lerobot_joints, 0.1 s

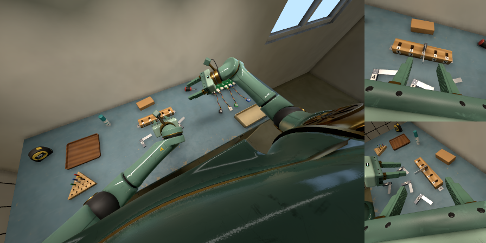R joints 19 46 -10 93 -107 82 -85, 487 -283 226, 34 76 -55, 91 -41 1, 80. L joints 29 -7 -70 82 -2 -94 -79, 456 -95 130, 82 0 -58, 0 -100 0, 50. Torso joints 432. Camera 99 -33 656, 48 -25 -84, -47 -88 0
{"right_j1.pos": 19.2, "right_j2.pos": 46.5, "right_j3.pos": -10.3, "right_j4.pos": 92.6, "right_j5.pos": -107.1, "right_j6.pos": 81.8, "right_j7.pos": -85.3, "right_grip.pos": 73, "left_j1.pos": 28.9, "left_j2.pos": -7.2, "left_j3.pos": -69.5, "left_j4.pos": 81.9, "left_j5.pos": -1.8, "left_j6.pos": -94.4, "left_j7.pos": -78.8, "left_grip.pos": 45, "t1.pos": 432.0}

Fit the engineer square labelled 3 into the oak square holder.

{"right_j1.pos": 19.2, "right_j2.pos": 46.4, "right_j3.pos": -10.3, "right_j4.pos": 92.5, "right_j5.pos": -107.1, "right_j6.pos": 81.7, "right_j7.pos": -85.3, "right_grip.pos": 73, "left_j1.pos": 27.9, "left_j2.pos": -7.4, "left_j3.pos": -68.8, "left_j4.pos": 84.6, "left_j5.pos": -1.5, "left_j6.pos": -97.2, "left_j7.pos": -79.5, "left_grip.pos": 45, "t1.pos": 432.0}
